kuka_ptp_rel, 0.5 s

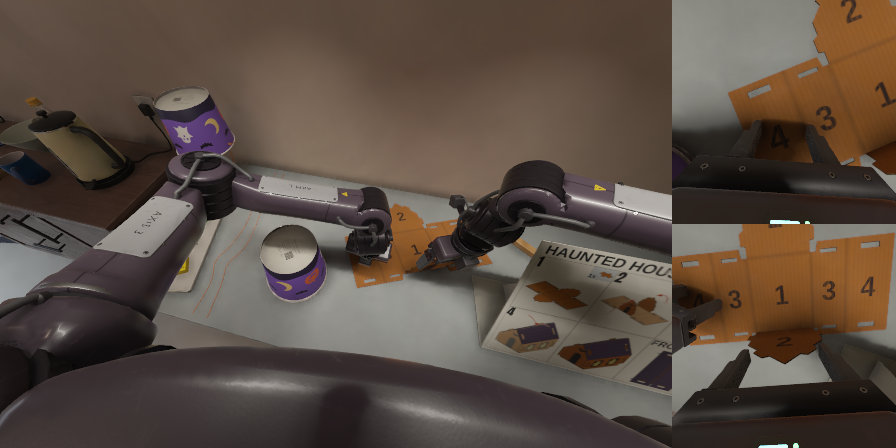R joints 104 62 -113 126 -72 -7 -44, 405 -228 100, 14 4 -99, 28 -96 0, 94. L joints 79 8 -102 93 -71 -31 -18, 453 -53 16, 34 -6 -94, -19 -98 0, 60. Torso joints 694. Base. Camera 126 6 615, 58 6 -81, 10 -99 0

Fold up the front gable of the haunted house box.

R: PTP_REL {A1 -0.11, A2 0.21, A3 -0.04, A4 0.32, A5 0.12, A6 -0.27, A7 0.07}
R: GRIP(90.7)
L: GRIP(60.1)
